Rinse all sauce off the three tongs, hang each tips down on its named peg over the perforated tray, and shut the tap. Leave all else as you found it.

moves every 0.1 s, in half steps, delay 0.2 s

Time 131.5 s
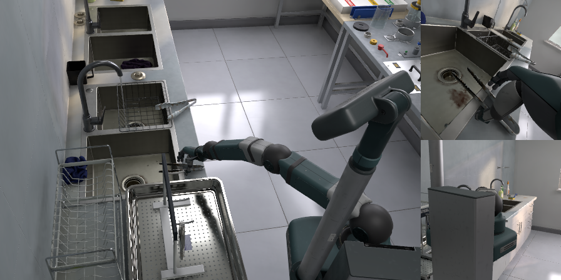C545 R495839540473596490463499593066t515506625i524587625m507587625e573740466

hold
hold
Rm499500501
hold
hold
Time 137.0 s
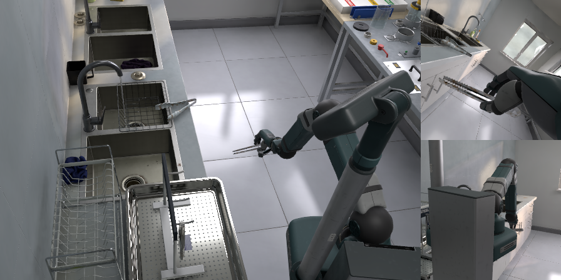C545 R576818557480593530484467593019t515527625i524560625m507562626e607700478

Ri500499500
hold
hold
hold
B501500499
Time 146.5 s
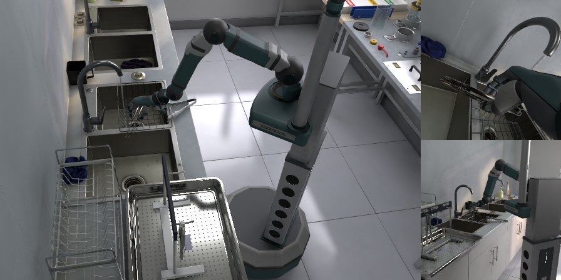C545 R436818595464593494409467523019t515527625i524560626m507562626e520700591

hold
hold
hold
hold
hold
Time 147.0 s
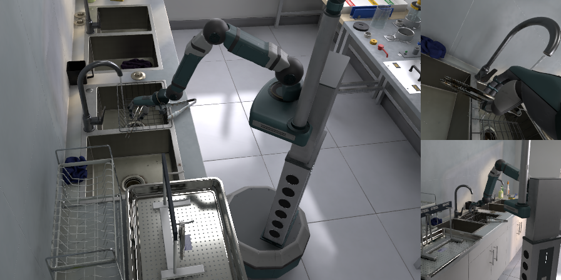C545 R436818595464593494409467523019t515527625i524560626m507562626e520700591

hold
hold
hold
hold
hold
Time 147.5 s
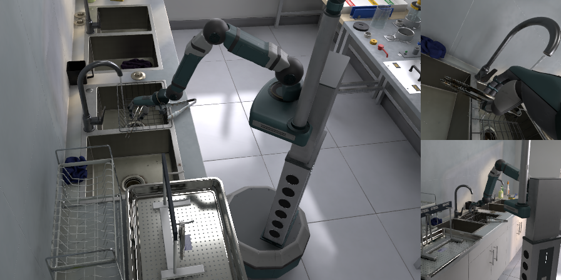C545 R436818595464593494409467523019t515527625i524560626m507562626e520700591

hold
hold
hold
hold
hold
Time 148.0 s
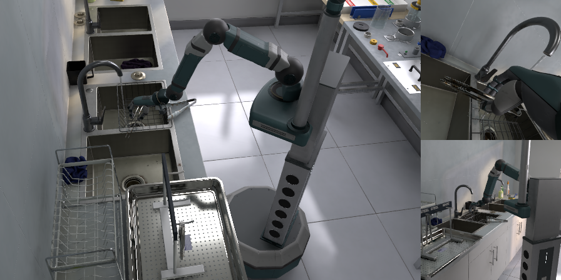C545 R436818595464593494409467523019t515527625i524560626m507562626e520700591

hold
hold
R499498502502500501500
R495498509509494496500
R490496520521488493500
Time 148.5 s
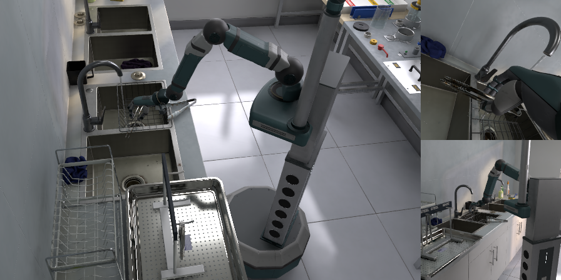C545 R436818595464593494409467523019t515527625i524560626m507562626e520700591

R487494530529484492500
R486494534534480489500
R483492537535478487500
R483492537535478487500
R483494537534476489500
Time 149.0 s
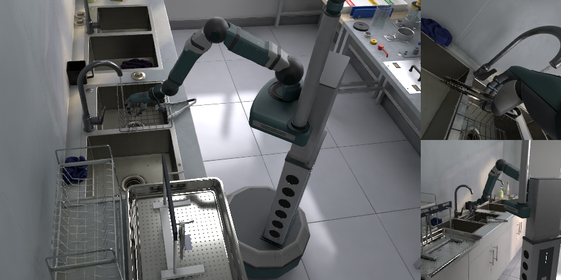C545 R433817602471595512404471502019t516527625i524560626m507562626e521699593

R481496536532476488500
R467502528525480484500
R453506518518484482500
R457506513514486481500
R471500513513486483500
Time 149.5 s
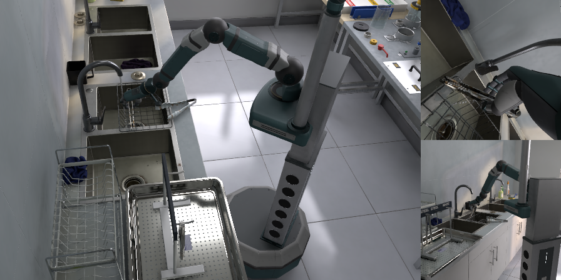C545 R426816612479592533404487476019t516527625i524560626m507562626e520702596

R488498507
R498500501501498496500
hold
R501500498498502499500
R501500498
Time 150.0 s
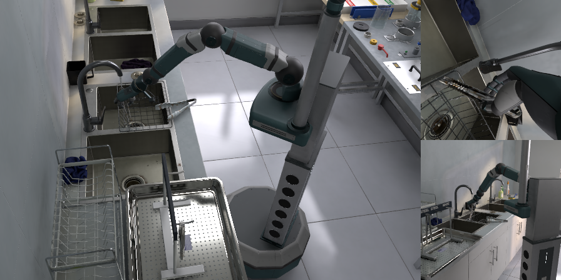C545 R421817614486591538405499468019t516527625i524560626m507562626e518707596

R499500498
R499500498498502499500
R498502499
R498502499498502499500
R501500498498502499500
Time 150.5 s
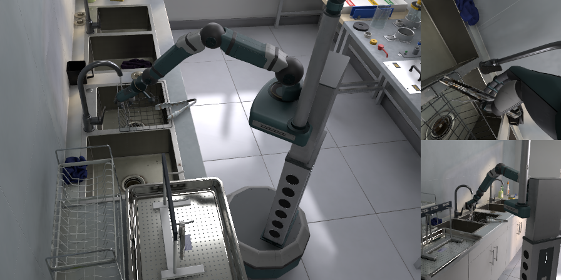C545 R421817613487592537405499469019t516527625i524560626m507562626e518707596

R502500499498502499500
R502500499498502499500
R502502499496504499500
R503504497493506496500
R501504496491508495500
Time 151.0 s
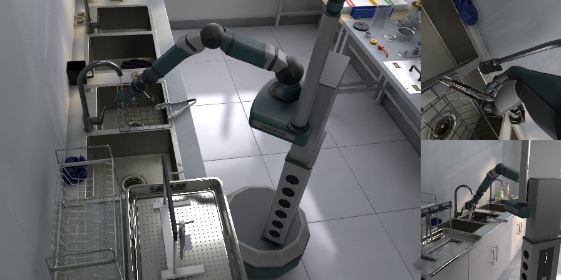C545 R421817613488593535404499471019t516527625i524560626m507562626e518708596

R499504496492508498500
R500506494492508498500
R500506494490510497500
R498506493490510497500
R497506495492508498500
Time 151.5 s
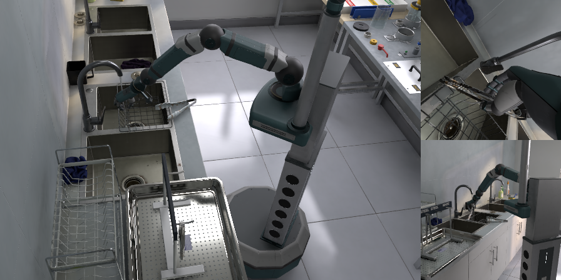C545 R421819611493595529402500478019t516527625i524560626m507562626e517709596

R497506495492510498500
R500506494490510497500
R500506494490510497500
R500506494490512497500
R500508494490512497500
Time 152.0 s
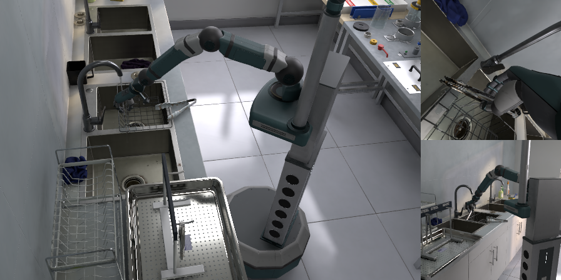C545 R421821610498598521401501488019t516527625i524560626m507562626e517711596

R500506494490512499500
R500506494492512500500
R497506495492512500500
R495508495491512502500
R493508494489514501500
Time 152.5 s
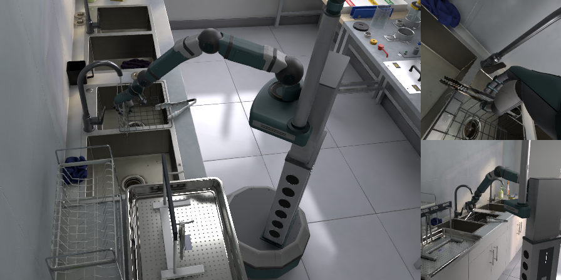C545 R421823608501599513400502498019t516527625i524560626m507562626e516713595

R493508494489514503500
R493508494491512504500
R493508494491512504500
R493508494491512504500
R496510493491512504500
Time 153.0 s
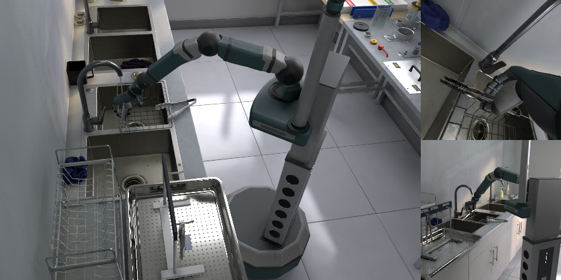C545 R419825605500600502401500511019t516527625i524560626m507562626e515716595

R498508493491512504500
R495508495490512506500
R495508495490512506500
R495508495490512506500
R495508495491510504500
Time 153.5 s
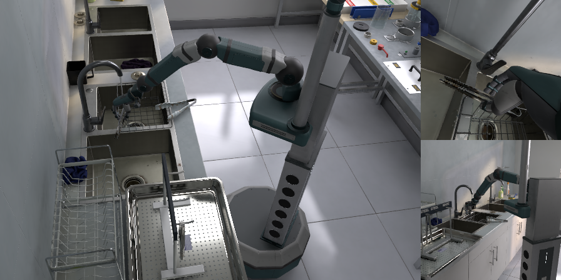C545 R418828604497600494402498522019t516527625i524560626m507562626e515718595

R497506497495506503500
hold
hold
hold
hold
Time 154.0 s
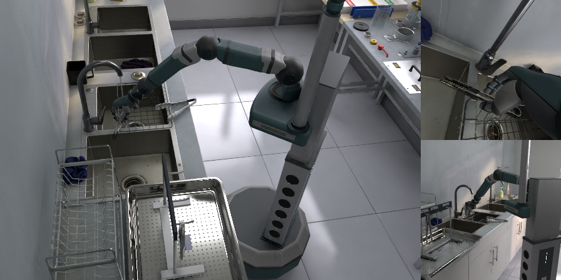C545 R417829602493599489404497529019t516527625i524560626m507562626e514720594

hold
hold
hold
hold
R499504498496506501500
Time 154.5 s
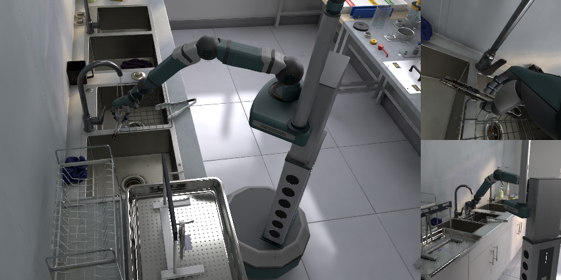C545 R417829602493599489404497529019t516527625i524560626m507562626e514720594

R495506496493510504500
R493506496495508505500
R495504495497504503500
R498502493499502504500
R498500493499502504500
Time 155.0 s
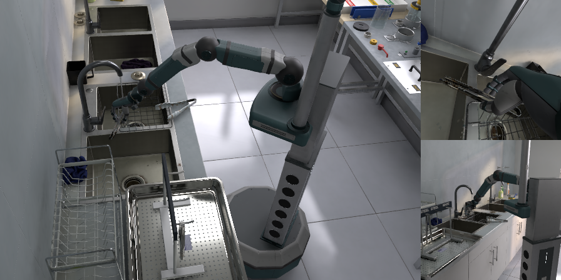C545 R415830601490598485406496534019t516527625i524560626m507562626e514722594

R500500494499502504500
R502500494499502504500
R500498494499500504500
R500498494499500504500
R495500496500500506500
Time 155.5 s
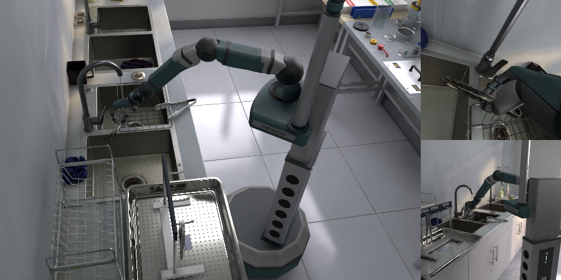C545 R415830600486598484407493535019t516527625i524560626m507562626e514722594

R490500499501500511500
R489500501502498513500
R491500504504498514500
R493500504504498516500
R493500504504498516500
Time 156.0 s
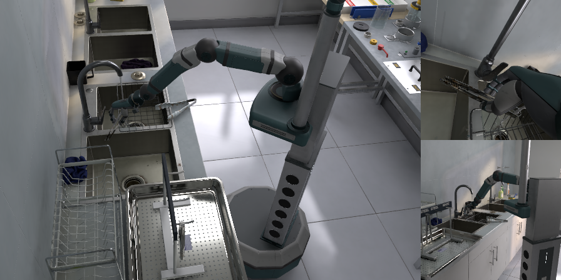C545 R413830599479597485407485535019t516527625i524560626m507562626e514722593

R496500505505498512500
R503500505
R505500505503498503500
R505498505503498503500
R505500505503498503500
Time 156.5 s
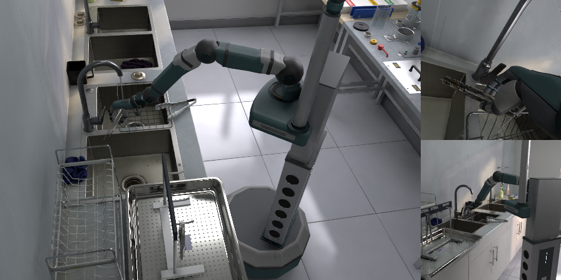C545 R411830600469594488409474532019t516527625i524560626m507562626e514724594

R504500507
R502498507503500503500
R500496506503498503500
R503494505506496502500
R503490505510494501500
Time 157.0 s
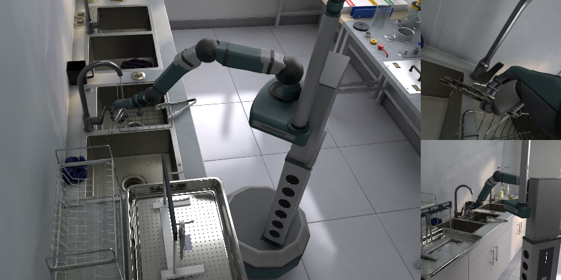C545 R412830602466594491409470530019t516527625i524560626m507562626e514723594

R505488505510494501500
R505490504510494501500
R505492504510494501500
R507492504510494501500
R507490506510494501500
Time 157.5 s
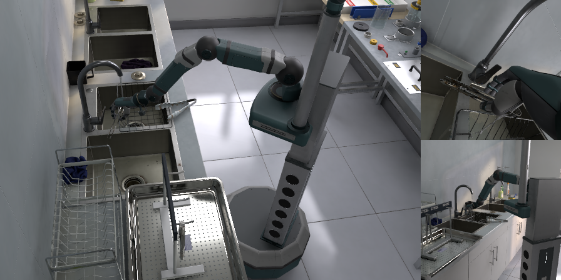C545 R413828604466594497408467522019t516527625i524560626m507562626e514721595

R507490506510494503500
R507492504510494503500
R505492505510494501500
R503490505510494501500
R500490506510494501500
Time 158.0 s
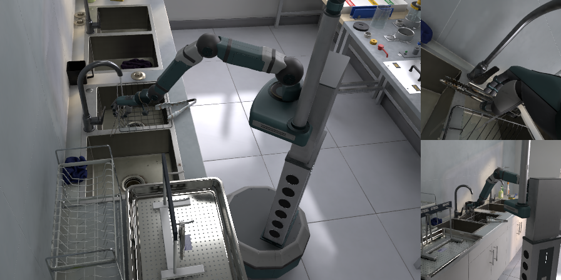C545 R415825605464593505408464514019t516527625i524560626m507562626e515718595

R500492506510494503500
R500492506510494503500
R503492505510494501500
R505490505510494501500
R505490505510496501500
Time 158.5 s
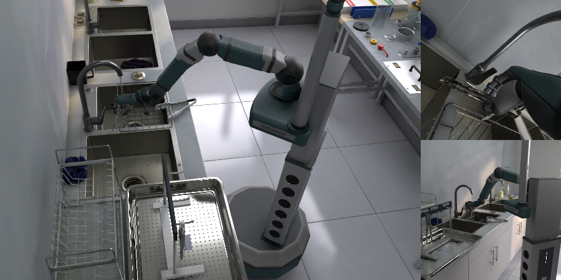C545 R415823607462592512408461505019t516527625i524560626m507562626e515716595

R505492505509496498500
R505494505509496498500
R505494505509494498500
R505494505511494499500
R503492505511494499500
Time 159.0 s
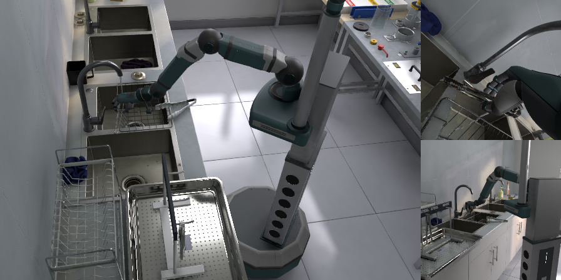C545 R416821609462591518408462497019t516527625i524560626m507562626e516714596

R500492506509496498500
R500492506508496500500
R499492504508496500500
R499494504508496500500
R501494504509496498500
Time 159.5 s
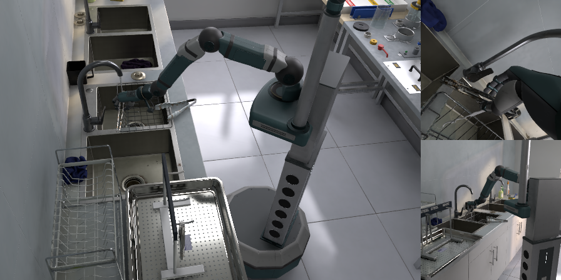C545 R417819611461589525408463490019t516527625i524560626m507562626e516712596

R503494505509496498500
hold
hold
hold
hold
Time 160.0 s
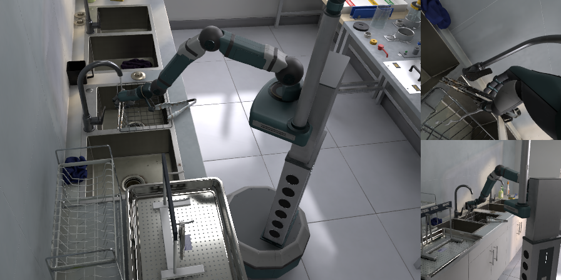C545 R417818612461587529408464484019t516527625i524560626m507562626e517711596

hold
hold
hold
hold
R499498502506498502500
